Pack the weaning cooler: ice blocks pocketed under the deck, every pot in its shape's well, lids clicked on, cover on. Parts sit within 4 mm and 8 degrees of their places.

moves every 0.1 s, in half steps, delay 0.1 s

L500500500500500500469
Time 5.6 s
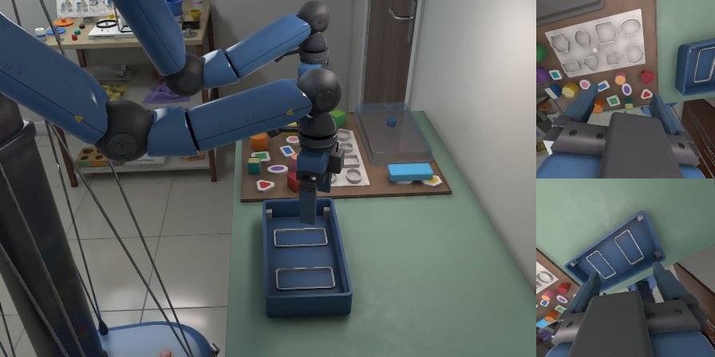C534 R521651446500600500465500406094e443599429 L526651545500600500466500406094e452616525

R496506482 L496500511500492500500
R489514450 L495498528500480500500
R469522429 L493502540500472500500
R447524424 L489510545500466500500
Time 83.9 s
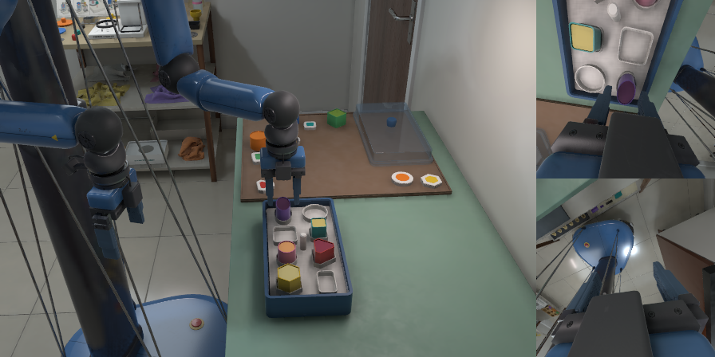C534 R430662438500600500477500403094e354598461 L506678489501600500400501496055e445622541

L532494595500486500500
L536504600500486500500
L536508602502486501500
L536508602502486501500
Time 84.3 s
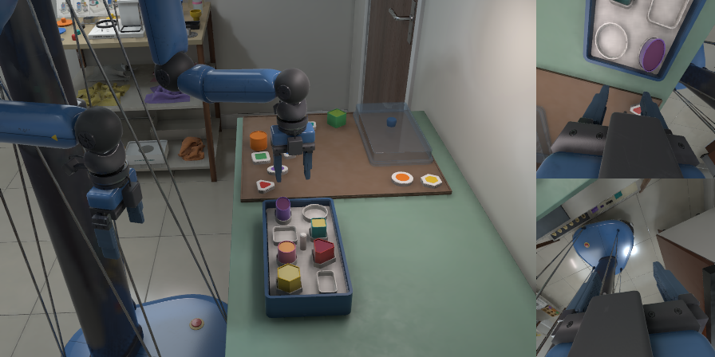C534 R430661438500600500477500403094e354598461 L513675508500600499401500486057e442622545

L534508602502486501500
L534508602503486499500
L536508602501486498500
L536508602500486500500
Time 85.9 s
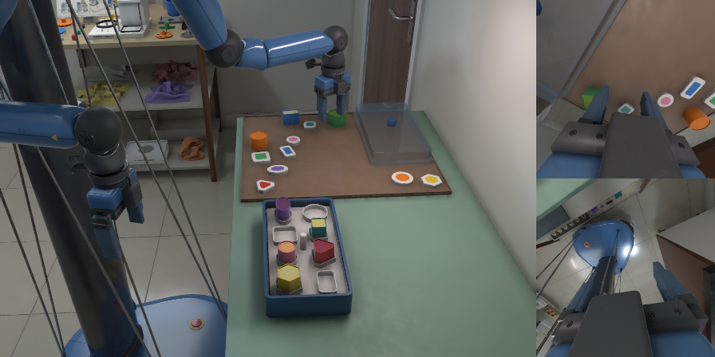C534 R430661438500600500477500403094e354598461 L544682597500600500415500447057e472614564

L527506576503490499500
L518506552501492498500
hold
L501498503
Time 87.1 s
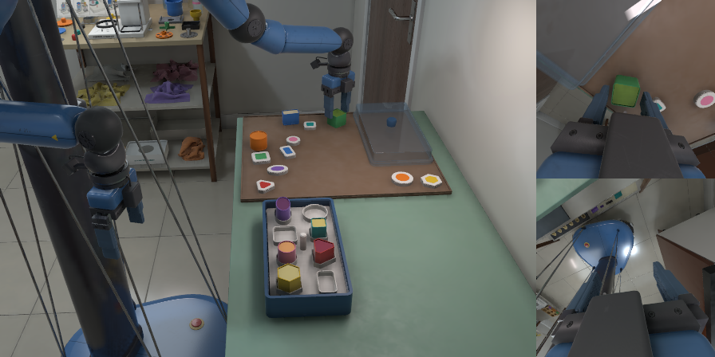C534 R430661438500600500477500403094e354598461 L550690614500600500420500440057e486603576

hold
hold
L498500499500500500475
hold
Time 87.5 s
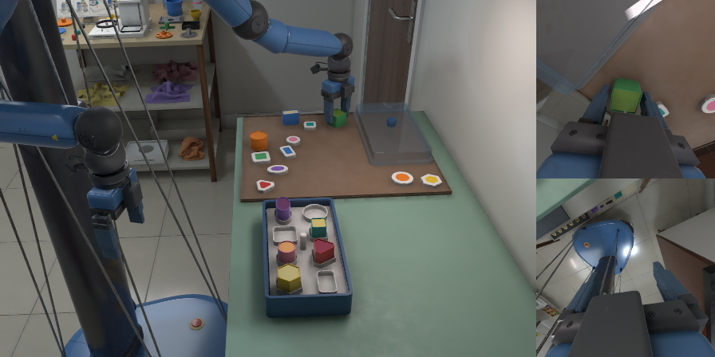C534 R430661438500600500477500403094e354598461 L550693614500600500420500440057e487602577

L500500500
hold
hold
hold
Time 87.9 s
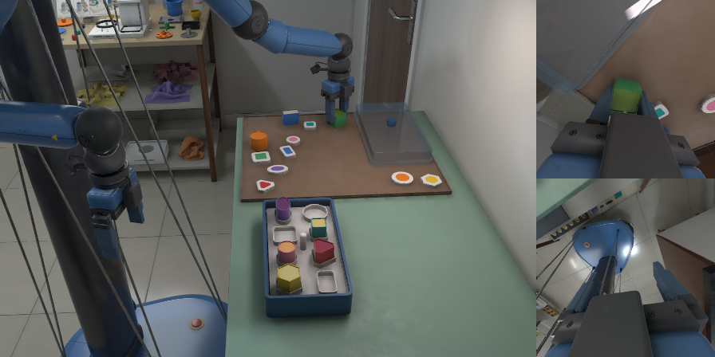C534 R430661438500600500477500403094e354598461 L550693615500600500420500440044e487602577

hold
hold
L500482500
L500466500
L501454498
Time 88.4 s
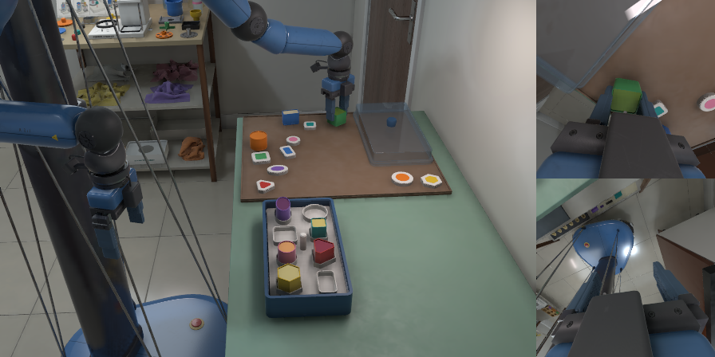C534 R430661438500600500477500403094e354598461 L550691615500600500420500440044e486603577

L498450493
L489456465499506502500
L480466432499510502500
L473480409500512500500
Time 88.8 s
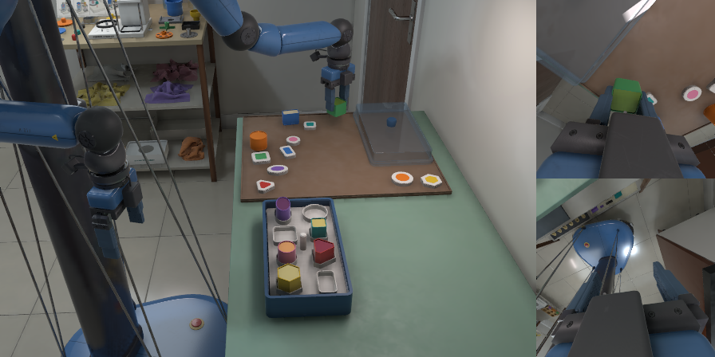C534 R430661438500600500477500403094e354598461 L548681609500600500418500442044e481607572

L470490400500512500500
L469492397500512500500
L470492400500512500500
L470494400499512502500
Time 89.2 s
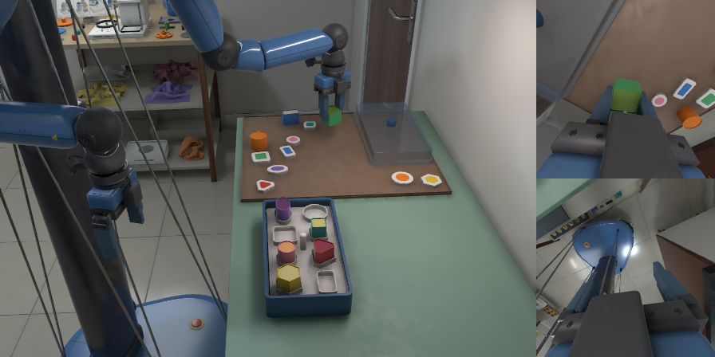C534 R430662438500600500477500403094e354598461 L542678588500600501414501450044e469616560

L470496400497512501500
L470494400498512499500
L470494400500512500500
L470492400499512502500
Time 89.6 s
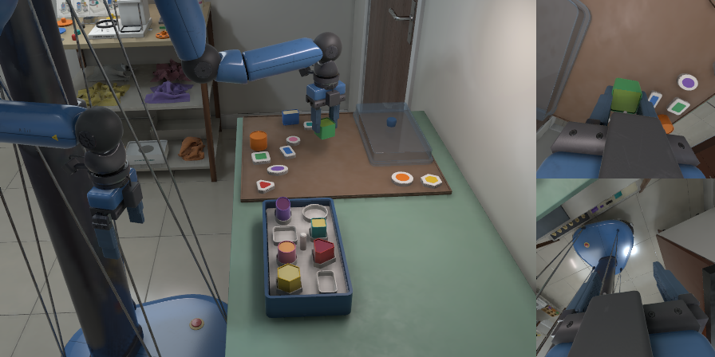C534 R430661438500600500477500403094e354598461 L535677566500600501409501458044e458620552

L471492398497512501500
L472494400498512499500
L470494400498512499500
L470494400499512502500
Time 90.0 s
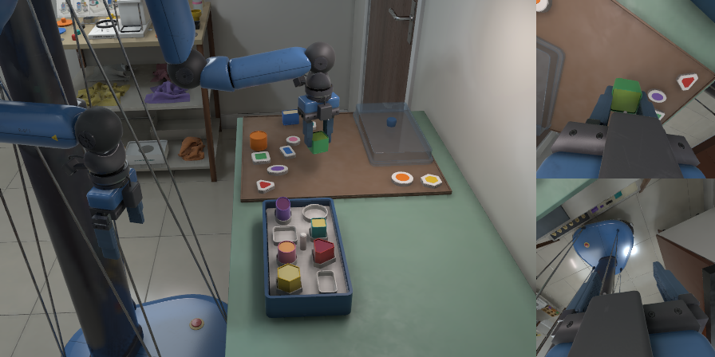C534 R430662438500600500477500403094e354598461 L529675544500600501406501466044e450621547

L472492400499510502500
L471492398498512499500
L471494398498512499500
L470494400497512501500
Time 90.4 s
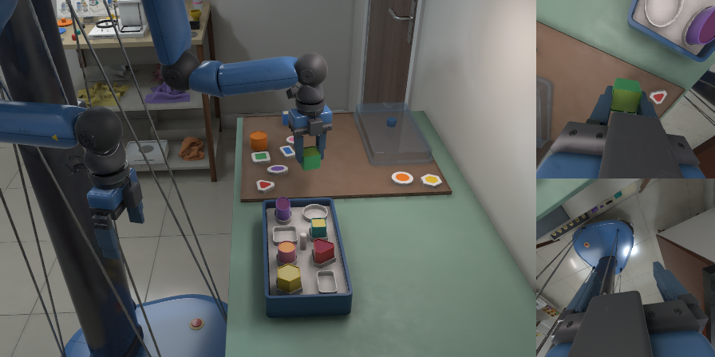C534 R430662438500600500477500403094e354598461 L522673522500600501403501475044e446622545

L471492398497512501500
L473492398500512500500
L473492398500512500500
L471492398497512501500
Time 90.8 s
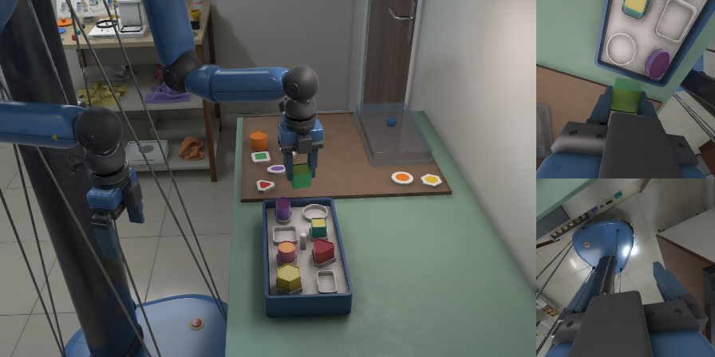C534 R430661438500600500477500403094e354598461 L515672500500600501401501484044e447621542

L471494398497512501500
L472498400500512500500
L473506405500510500500
L480520426497508501500
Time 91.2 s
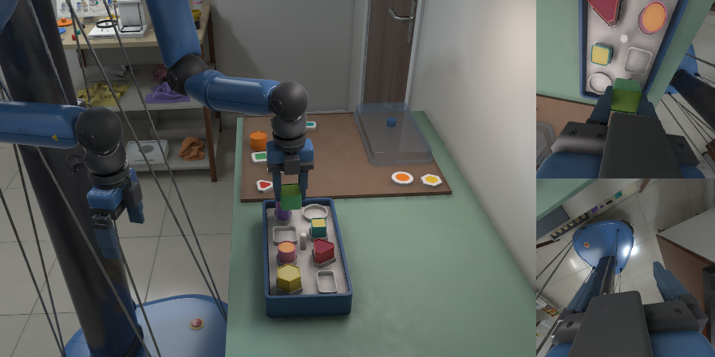C534 R430661438500600500477500403094e354598461 L509671478500600501400500493044e452620535

L487530451497508501500
L494520475
hold
hold
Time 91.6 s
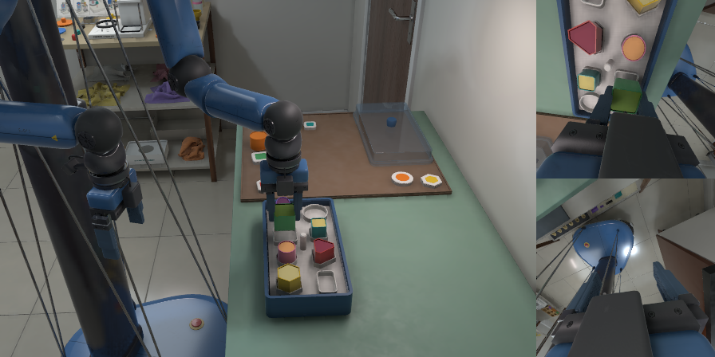C534 R430662437500600500477500403094e354598461 L506676469500600500400500497044e454619529

hold
L500522500
L500542500
L500540500
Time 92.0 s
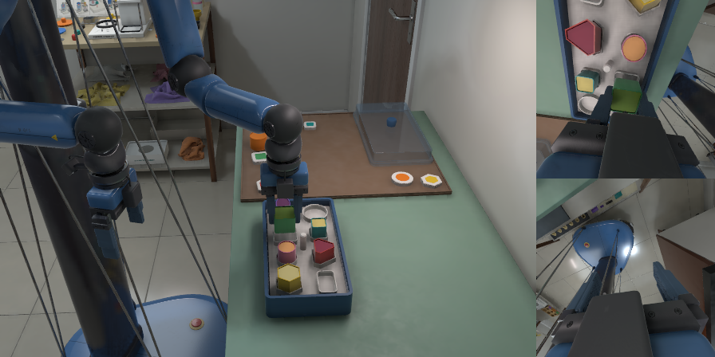C534 R430661438500600500477500403094e354598461 L506677469500600500400500497044e454619529

L502528501
L502520501
L500512500
L498506499
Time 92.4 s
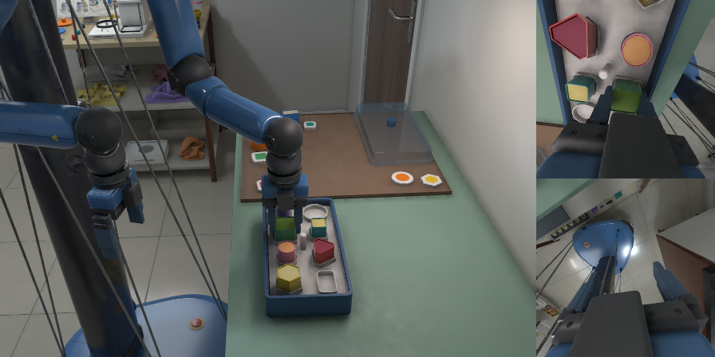C534 R430661438500600500477500403094e354598461 L506685469500600500400500497044e454619529

L498502499
hold
hold
L500502500500500500510
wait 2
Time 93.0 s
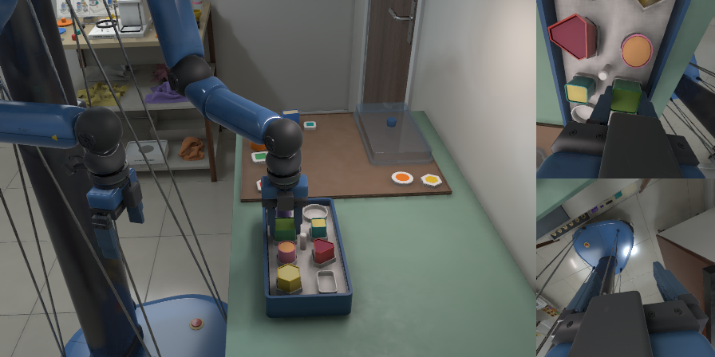C534 R430662438500600500477500403094e354598461 L506685469500600500400500497044e454619529

hold
hold
hold
L499490502
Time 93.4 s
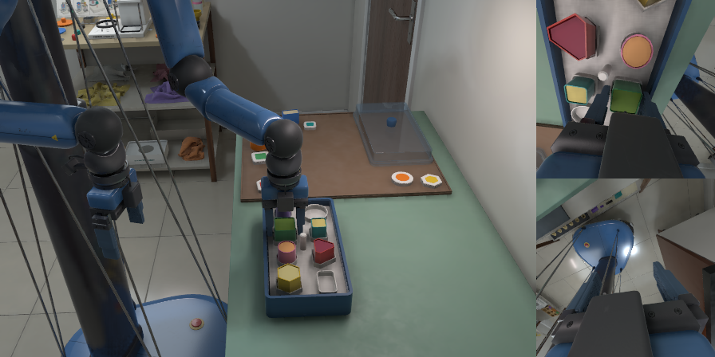C534 R430662438500600500477500403094e354598461 L506686469500600500400500497054e454619529

L499476502
L500464500
L500456500
L500456519500492500487
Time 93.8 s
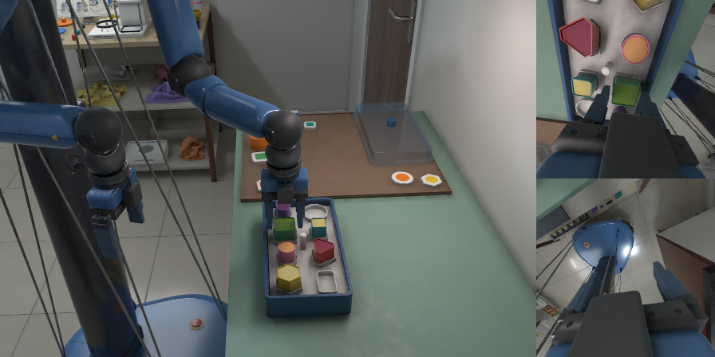C534 R430661438500600500477500403094e354598461 L506680469500600500400500497054e454619529

L502462558500478500500
L505476588497468501500
L504494602497464501500
L504506609498464499500
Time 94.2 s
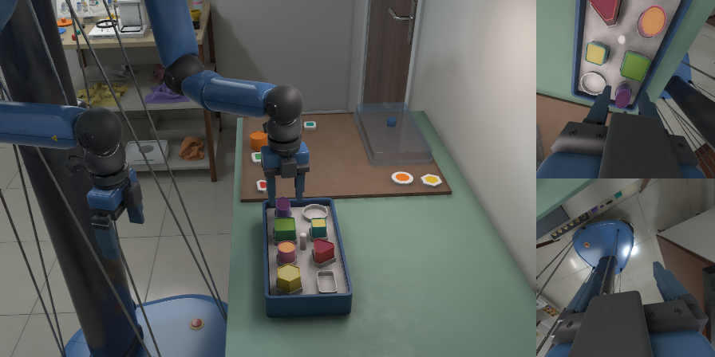C534 R430662437500600500477500403094e354598461 L507673483500600498402499479043e450621536

L505508611499464497500
L506508609499464497500
L505508607499464497500
L505508607499464497500
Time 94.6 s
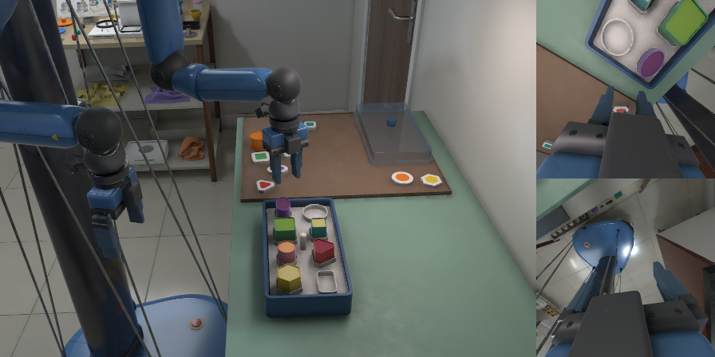C534 R430661438500600500477500403094e354598461 L508674507502600496411500454041e439622547

L506510609501464498500
L506510609500464500500
L506508609499464497500
L506508609499464497500
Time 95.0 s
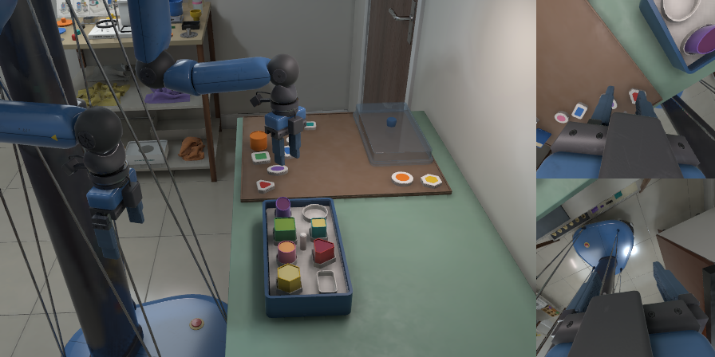C534 R430661438500600500477500403094e354598461 L509676530503600495427499431041e430622550

L508508610501464498500
L506508609501464498500
L506510609501464496500
L508510610501464496500
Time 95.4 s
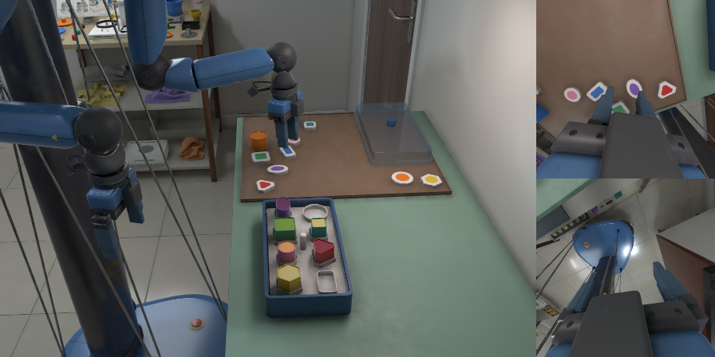C534 R430661438500600500477500403094e354598461 L511677551506600495446499416041e428621547

L508508610501466498500
L507508612501464498500
L507508612503464499500
L507508612503464497500
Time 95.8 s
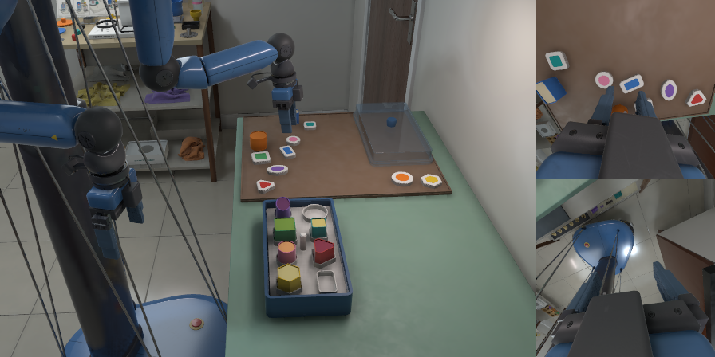C534 R430661438500600500477500403094e354598461 L512679575509599496470499405041e433622546

L507508612501464496500
L505508611501464498500
L507506612503464499500
L506508603503466499500
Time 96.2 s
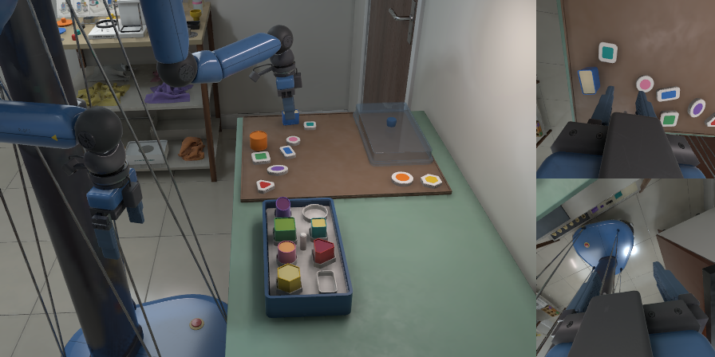C534 R430661438500600500477500403094e354598461 L513681602512599499500499400041e443622551

L505508588503472497500
L503506560503482499500
L502502526
L501500504500498500500
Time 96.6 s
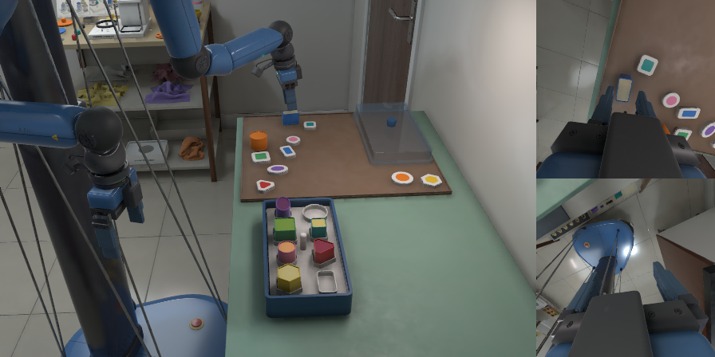C534 R430661438500600500477500403094e354598461 L514683618513599502517500402041e450621560

hold
L500498500
L500510500
L500530500
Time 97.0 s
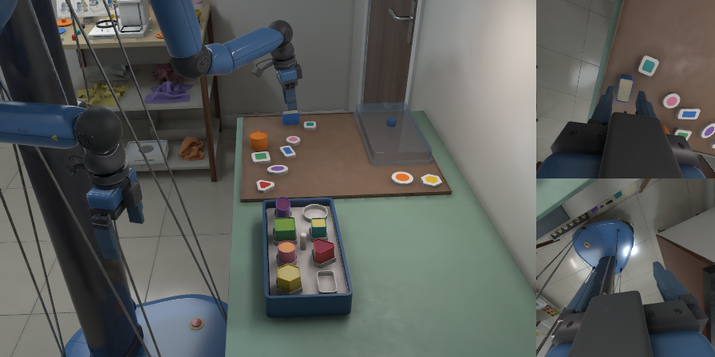C534 R430662438500600500477500403094e354598461 L514683618514599502518500402041e450620560

L500542500
L500542500
L500532500
L500514500503500499500
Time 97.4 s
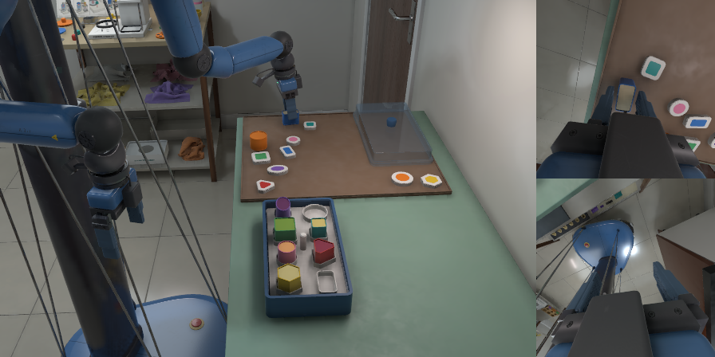C534 R430661438500600500477500403094e354598461 L514692618513599502518499402041e451620561

hold
L498498499500500500500
L500500500500500500475
L500500500
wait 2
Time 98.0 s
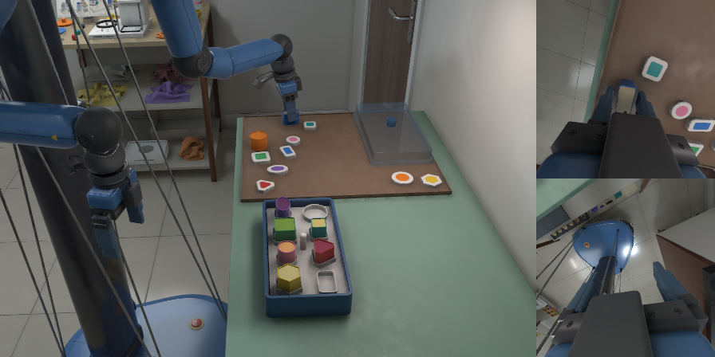C534 R430661438500600500477500403094e354598461 L514693618514599503518500402041e451620561

hold
hold
hold
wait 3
L500480500
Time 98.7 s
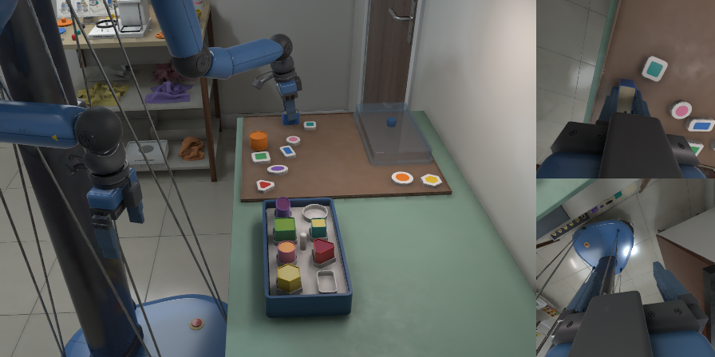C534 R430661438500600500477500403094e354598461 L514693618514599503518500402027e451620560

L501460498500502500500
L501444484500510500500
L502438463500518500500
L506450432500522500500
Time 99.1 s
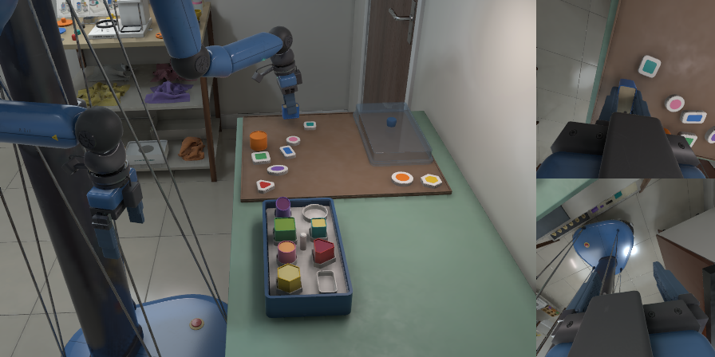C534 R430661438500600500477500403094e354598461 L514685617514599503515501401027e449621559

L507468408499526502500
L507482395497528501500
L508492393498528499500
L508496393498528499500
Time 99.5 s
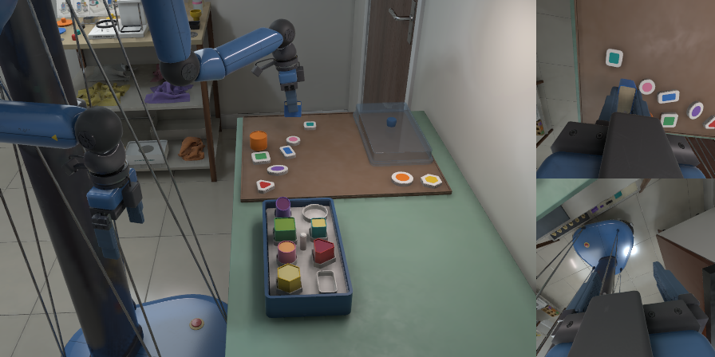C534 R430662438500600500477500403094e354598461 L516677598514599500496501400027e443622551

L509496391498528499500
L509496391498528499500
L507498391498528499500
L507498391498526499500
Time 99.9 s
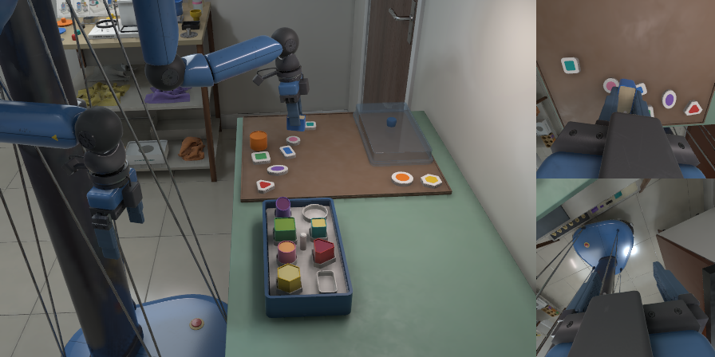C534 R430661438500600500477500403094e354598461 L517676575513599497475501403027e436622547

L509496391498526499500
L509496391498528499500
L509498391498528499500
L509496391498528499500
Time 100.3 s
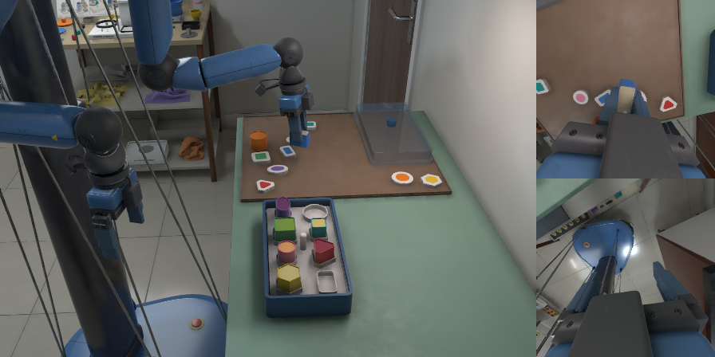C534 R430662438500600500477500403094e354598461 L519675551513599495456501410027e432622547

L507496391497528501500
L507496391497528501500
L509496391498528499500
L509496391498528499500
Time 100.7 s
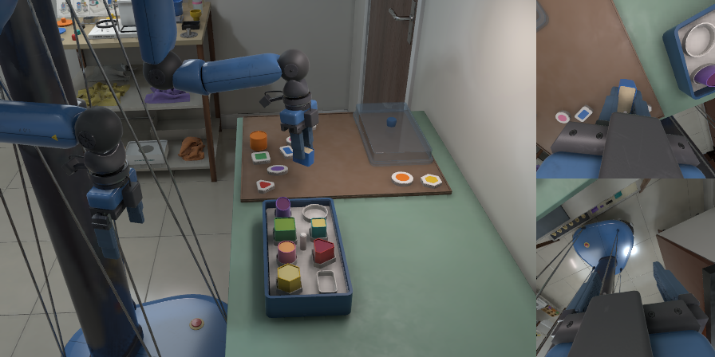C534 R430661438500600500477500403094e354598461 L520674528511599492438500421027e436622548

L509498391500528500500
L509496391500528500500
L509494391497528501500
L507496391497528501500
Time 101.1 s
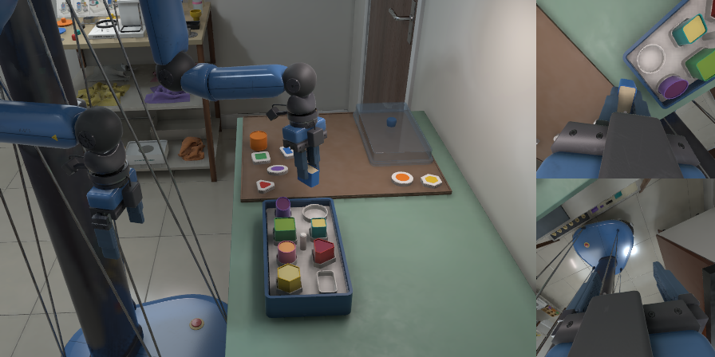C534 R430661438500600500477500403094e354598461 L522674504509599491423501436027e444622545

L507496391498528499500
L509496391498528499500
L509494391498528499500
L507494391500526500500
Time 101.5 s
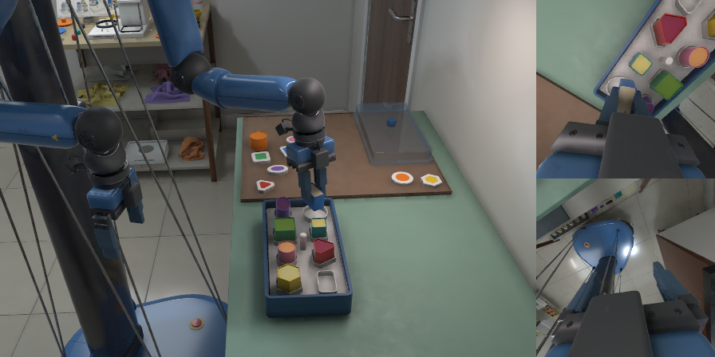C534 R430661438500600500477500403094e354598461 L523673484507599488412501452027e455620535

L507494391500526500500
L508494393498528499500
L508494393497528501500
L505496394497528501500
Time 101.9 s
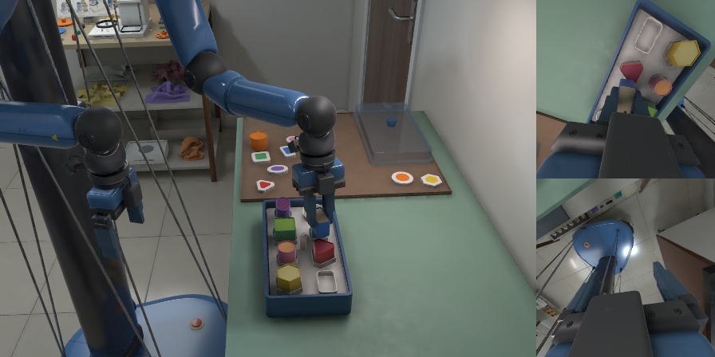C534 R430662438500600500477500403094e354598461 L525672457504599487404501473027e465614521

L506500399498526499500
L506510418500522500500
L504518442500516500500
L501514473498510499500
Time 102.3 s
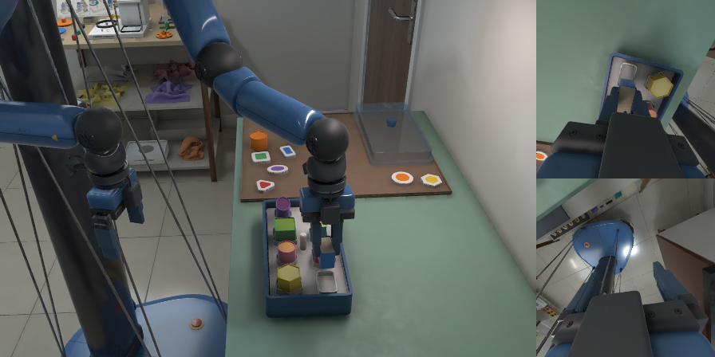C534 R430662438500600500477500403094e354598461 L526672437501599486400500491027e475602504

L500506494
hold
hold
L502520501500498500500
